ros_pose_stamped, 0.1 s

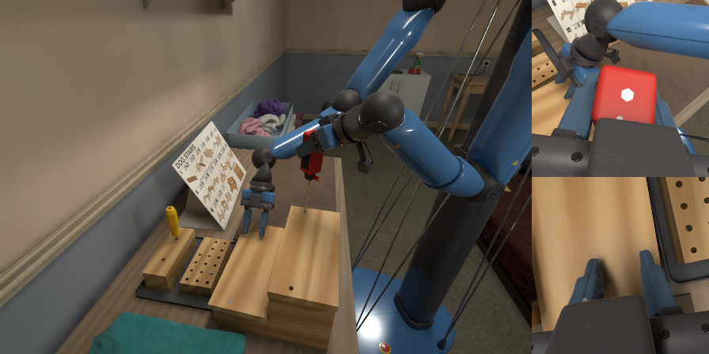R 607 64 115, 19 50 -84, 94 -35 0, 40. L 461 72 387, 38 -68 -63, -88 -48 -1, 46. Base. Camera 633 679 681, -9 -85 -52, -99 10 0
right_pose: {position: {x: 0.6074, y: 0.0642, z: 0.1155}, orientation: {x: -0.787, y: -0.549, z: -0.231, w: 0.159}}
right_gripper: {position: 0.0400}
left_pose: {position: {x: 0.4608, y: 0.0721, z: 0.3873}, orientation: {x: 0.776, y: -0.461, z: 0.373, w: 0.217}}
left_gripper: {position: 0.0460}
base: {forward: 0.0000, left: 0.0000, turn_left: 0.000}

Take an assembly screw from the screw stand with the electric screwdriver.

right_pose: {position: {x: 0.6055, y: 0.0648, z: 0.1073}, orientation: {x: -0.788, y: -0.550, z: -0.227, w: 0.158}}
right_gripper: {position: 0.0402}
left_pose: {position: {x: 0.4620, y: 0.0716, z: 0.3806}, orientation: {x: 0.776, y: -0.463, z: 0.368, w: 0.221}}
left_gripper: {position: 0.0362}
base: {forward: -0.0001, left: 0.0001, turn_left: 0.000}
